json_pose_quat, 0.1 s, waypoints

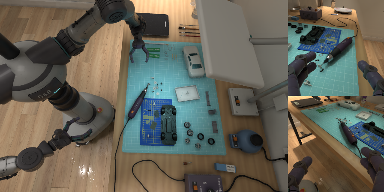R 308 17 138, -3 92 -39, 99 9 13, 61, tips 0 -36 97, 8 36 98, -8 36 98. L 233 370 122, 76 -58 -28, -61 -79 -1, 52, tips 0 33 96, 8 -30 97, -8 -30 97. Camera 519 90 699, -24 28 -93, 69 72 4
{"right": {"position": [0.308, 0.017, 0.138], "rotation": [0.372, -0.536, -0.637, -0.411], "gripper": 0.061, "thumb": [0.000, -0.036, 0.097], "index": [0.008, 0.036, 0.098], "middle": [-0.008, 0.036, 0.098]}, "left": {"position": [0.233, 0.370, 0.122], "rotation": [0.189, 0.756, -0.261, 0.569], "gripper": 0.052, "thumb": [0.000, 0.033, 0.096], "index": [0.008, -0.030, 0.097], "middle": [-0.008, -0.030, 0.097]}}

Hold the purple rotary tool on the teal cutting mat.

{"right": {"position": [0.321, 0.060, 0.118], "rotation": [0.333, -0.526, -0.672, -0.401], "gripper": 0.060, "thumb": [0.000, -0.034, 0.096], "index": [0.008, 0.034, 0.097], "middle": [-0.008, 0.034, 0.097]}, "left": {"position": [0.254, 0.378, 0.112], "rotation": [0.238, 0.732, -0.310, 0.558], "gripper": 0.037, "thumb": [0.000, 0.027, 0.096], "index": [0.008, -0.019, 0.097], "middle": [-0.008, -0.019, 0.097]}}
